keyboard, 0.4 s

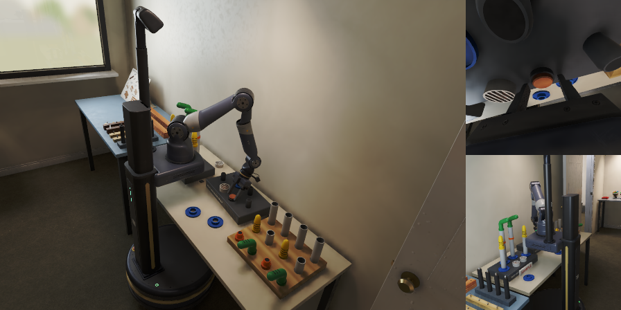R 81 997 1317, -41 88 -24, 51 0 -86, 59. Base. Camera 1085, 4 49 87, 100 -8 0

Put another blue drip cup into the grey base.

> a10 r14 s15 i3 q1 l3
